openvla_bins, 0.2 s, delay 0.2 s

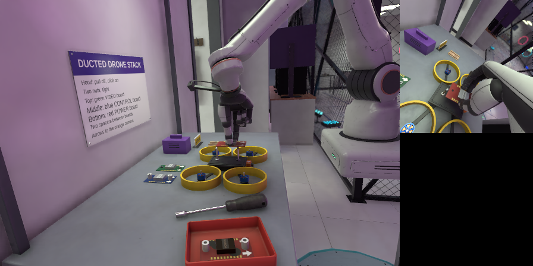R 113 20 851, 8 96 26, 30 -27 91, 28, tips 21 42 177, 34 90 178, 9 92 178, -14 61 79, -31 59 72. Base. Camera 1215, -8 -97 -25

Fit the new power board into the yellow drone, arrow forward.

124 129 129 128 128 128 24 128 128 128 128 128 128 128 128 128 128 128 128 128 128 128 128 128 128
